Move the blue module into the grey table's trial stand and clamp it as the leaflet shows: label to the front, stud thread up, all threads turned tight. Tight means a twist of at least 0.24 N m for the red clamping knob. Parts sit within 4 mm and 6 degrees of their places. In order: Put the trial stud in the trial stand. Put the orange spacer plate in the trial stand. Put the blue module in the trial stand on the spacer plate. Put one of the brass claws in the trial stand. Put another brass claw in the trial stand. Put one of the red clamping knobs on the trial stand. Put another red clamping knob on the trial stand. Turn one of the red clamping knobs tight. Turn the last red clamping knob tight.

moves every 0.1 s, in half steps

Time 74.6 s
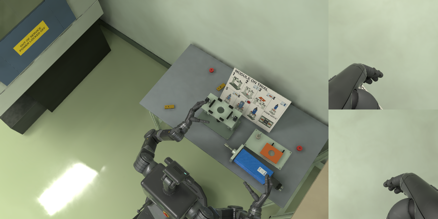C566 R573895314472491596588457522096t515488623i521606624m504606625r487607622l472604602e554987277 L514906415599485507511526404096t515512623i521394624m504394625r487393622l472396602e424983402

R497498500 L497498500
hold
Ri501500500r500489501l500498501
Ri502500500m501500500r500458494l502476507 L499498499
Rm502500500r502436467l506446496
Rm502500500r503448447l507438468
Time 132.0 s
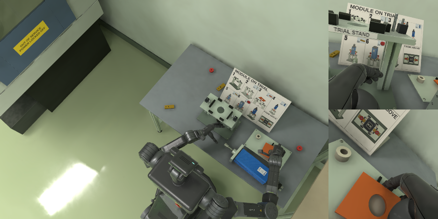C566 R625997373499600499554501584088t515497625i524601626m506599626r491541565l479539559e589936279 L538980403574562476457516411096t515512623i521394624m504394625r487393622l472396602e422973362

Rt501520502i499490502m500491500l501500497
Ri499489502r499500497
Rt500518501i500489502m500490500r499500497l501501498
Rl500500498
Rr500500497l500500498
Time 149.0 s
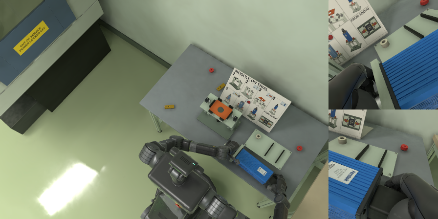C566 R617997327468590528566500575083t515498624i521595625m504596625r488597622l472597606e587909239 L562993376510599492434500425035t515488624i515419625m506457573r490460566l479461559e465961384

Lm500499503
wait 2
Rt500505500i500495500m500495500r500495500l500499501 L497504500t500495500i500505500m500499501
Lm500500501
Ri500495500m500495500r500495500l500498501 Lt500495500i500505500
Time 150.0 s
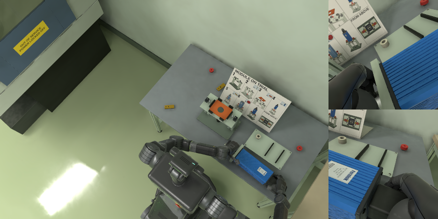C566 R617997327468590528566500575065t515506625i521585625m505586625r488587622l472590609e587909239 L562993376510599492433500425023t515480624i515428625m506457573r490460566l479461559e465961384

Rt500504500i500495500m499495500r500495500l500496500 Lt500496500i500504500
Rt500504500i500495500m499495500r500495500l500496500 Lt500496500i500504500
Rt500504500i500495500m500495500r500495500l500496500 Lt500496500i500504500
Rt500504500i500495500m500495500r500495500l500495500 Lt500495500i500504500
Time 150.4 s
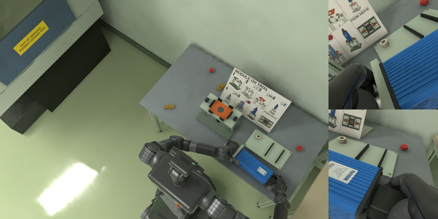C566 R617997327468590528566500575054t515511625i521579625m504580625r488581622l472584609e587909239 L562993376510599492433500425018t515477625i516432626m506457573r490460566l479461559e465961384

Rt500504500i500495500m500495500r500495500l500495500 Lt500499500i499500500
Rt500504500i500495500m500495500r500495500l500496500 Lt501486496i502514496m499500500r500500498
Rt500504500i500495500m500495500r500495500l500496500 Lt502472490i504527489m500500497r500500497l500500498
Rt500504500i500499500m500495500r500495500l500495500 Lt504461484i506536483l501500497
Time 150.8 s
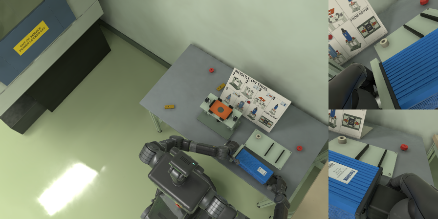C566 R617997327468590528566500575045t515514625i521575626m504574625r488575622l472578609e587909239 L561994376509599492433500425014t516474624i515434625m506456571r490460564l479461558e465961384

Rt499500500m500495500r500495500 Lm500500497r500500497
Ri500501500m500495500r500495500l500495500 Li506534484m500500497r500500497l501499497
Rm500495500r500495500l500495500 Lm500500497r500500497
Rt500502500i500499500m500501500l500495500 Lm500500497r500500497l500500498
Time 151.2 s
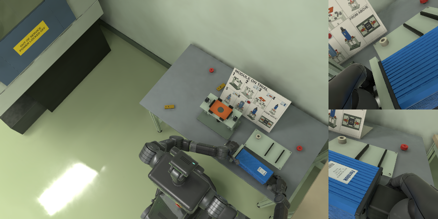C566 R617997327468590528566500575044t515514625i521576626m504569625r488568622l472572609e587909239 L561994376509599491433499425011t516472624i516436624m506455566r490460561l479460555e465961384

Rt501517498i500491499m500497499 Lm500500497r500500497l500500498
Rt503531492i499484496m500494497
Rt504540487i499479494m501489496
Ri499478494 Lm500500499r500499498l500499498
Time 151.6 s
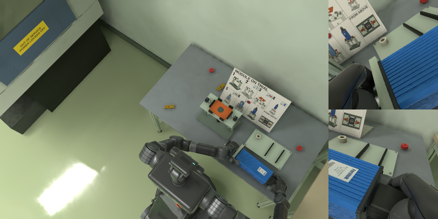C566 R616998326468590528566500575036t515520624i521575625m504567624r488567622l472570609e587909239 L561995376509599491434499425010t516471623i516436624m506455564r490460559l479460553e465961384

Rt504538487i500474493m501490497r500497500l500497500
Rm500490497
Rt504536487 Lr499499499l500499499
Rt504537487l500498500
hold
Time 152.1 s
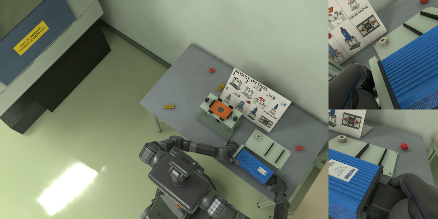C566 R617998327468591528566501575035t515520624i522575625m504566624r488565621l472568609e587909239 L561995376509599491434500425010t516471623i516437624m506455563r490459557l478459551e465961384

Rr500495499l501498500 Lr500498499
R497490503
R497488503
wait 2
R497482503 L499486499
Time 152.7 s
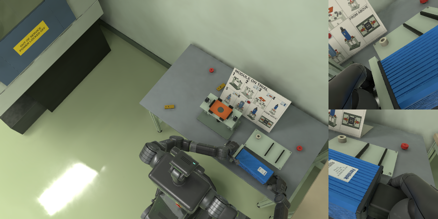C566 R617998327467590528566501575035t515520624i522575625m504566624r488564621l473567609e587909239 L561995376509599491434499425010t516471623i516437624m506455563r490457556l478459551e465961384

R497478503 L499480499
R499468501 L501472499
R499458501m501492497r500498499l500498499 L500462497
R494448506501498496500 L490454498501498496500
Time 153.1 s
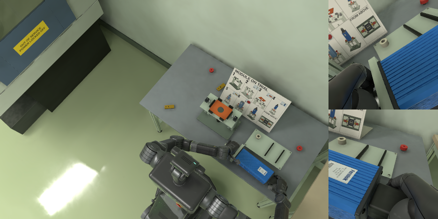C566 R617995327468590528566501575035t514520624i522575625m504565624r488563621l473567609e587906238 L562993376509599491434499425011t515471624i516437624m506455563r490457556l478459551e465961384

R487434513502494493500 L476452498500494492500
R478426524502490487500 L460444502500490489500
R473420532503486483500 L449446505502488484500e463510508
R465422539502484482500 L443448508503486483500e456512509
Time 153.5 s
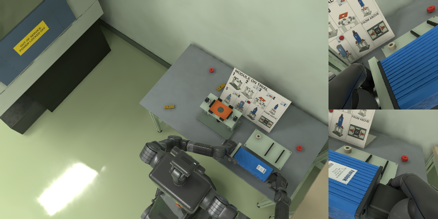C566 R615984330472592527562496578035t514520624i522575625m504565624r488563621l473566609e587900237 L556985376516598493438504422011t515471624i516437624m506455563r490457556l478459551e460962385

R464422538502484482500 L442458506500486483500e452514505
R463422539502486482500 L443458505500484483500e455514502
R463422539503486483500t505538486m500494498l499499500 L445458503502484482500e455512499
R461422538503484483500 L445460503503486483500e456510498
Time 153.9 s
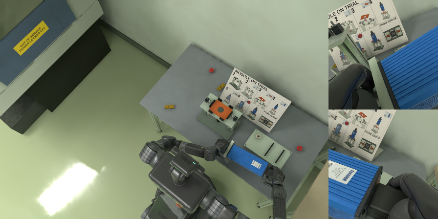C566 R609972338480595525553489584035t514520624i522574625m504565624r488563621l473566609e587897236 L547979378528596496448512416011t515472624i516437624m506455563r490457556l478459551e450965386

R461422538502484482500 L448460503502486482500e458510496
R461418540503484480500 L449460505502484482500e458510496
R461416546505484479500 L450460506500484480500e459508495
R462408550503482477500 L455460508502484479500e458508494
